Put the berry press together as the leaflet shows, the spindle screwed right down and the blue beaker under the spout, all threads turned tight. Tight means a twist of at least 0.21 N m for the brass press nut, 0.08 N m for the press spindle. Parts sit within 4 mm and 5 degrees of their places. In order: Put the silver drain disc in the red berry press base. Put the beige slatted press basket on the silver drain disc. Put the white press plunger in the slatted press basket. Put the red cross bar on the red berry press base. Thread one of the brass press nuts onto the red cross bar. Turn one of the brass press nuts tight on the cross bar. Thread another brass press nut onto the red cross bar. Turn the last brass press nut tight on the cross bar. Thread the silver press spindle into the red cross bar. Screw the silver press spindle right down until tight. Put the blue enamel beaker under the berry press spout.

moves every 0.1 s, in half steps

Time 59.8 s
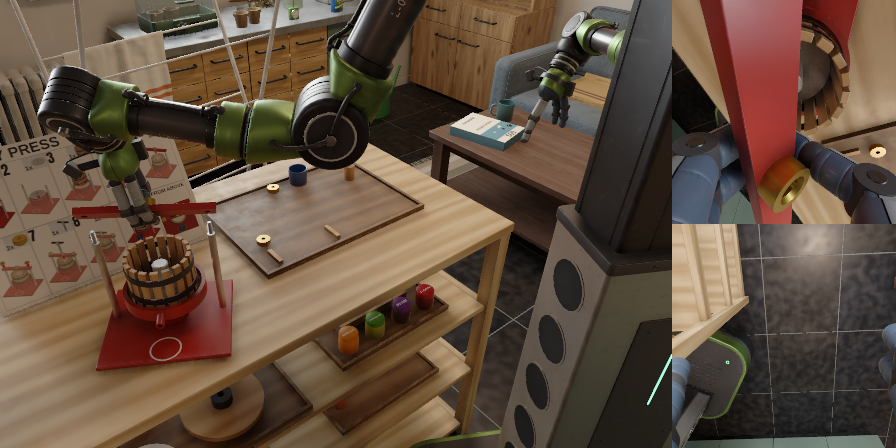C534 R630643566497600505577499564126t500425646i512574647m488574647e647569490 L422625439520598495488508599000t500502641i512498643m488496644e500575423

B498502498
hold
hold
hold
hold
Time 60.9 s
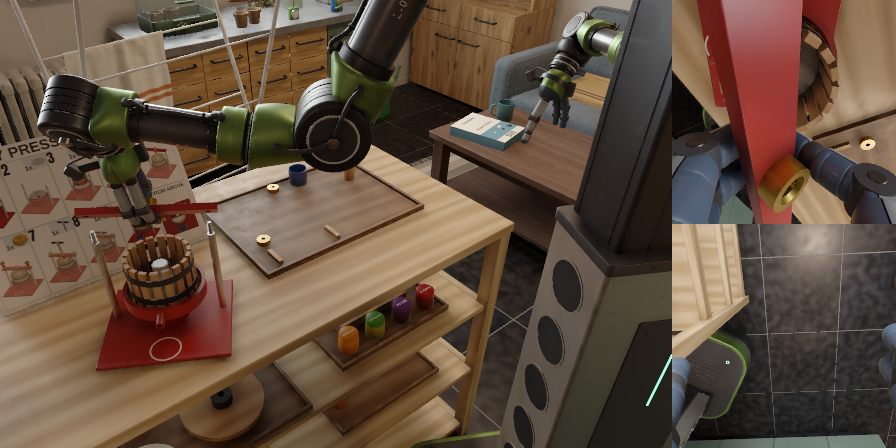C534 R630643565497600505577499564126t500425646i512574647m488574647e647569489 L423625441519598504490498599000t500502641i512498643m488496644e500576421

L498498506538504504500
L500498508540504504500
L500498508542504504500
L500500508542504504500
L500500506542504504500
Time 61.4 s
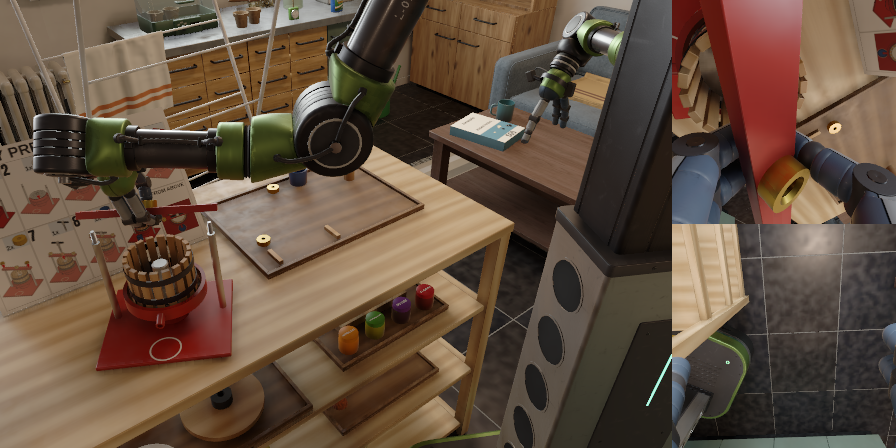C534 R630643565497600505577499564126t500425646i512574647m488574647e647569489 L422626443518594530493471595000t500502641i512498643m488496644e499575418

L498498506542504504500t500486493
L498498506542504504500
L500498506542504502500
L500500506540504502500t500486492i500513493
L500500506538504504500m500515492
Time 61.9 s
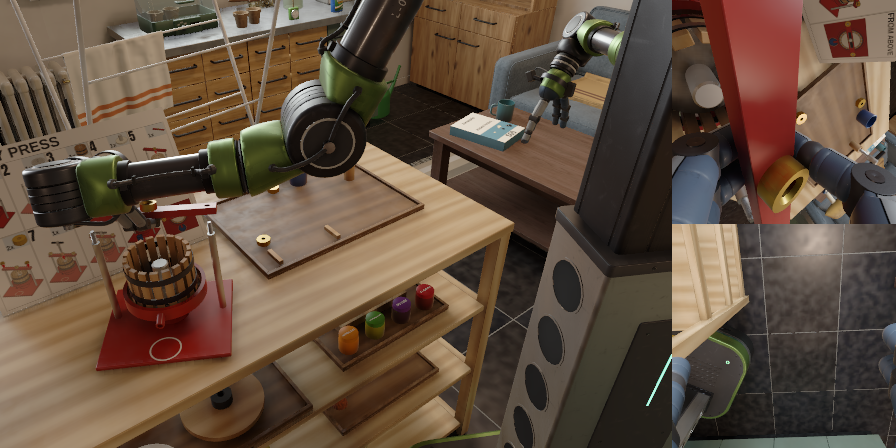C534 R630643565497600505577499564126t500425646i512574647m488574647e647569489 L421626445517583553496447585000t500502642i512498643m488496644e496573414

L500500504534502504500
L502498504530502502500
L502496502522502502500
L502496500
hold
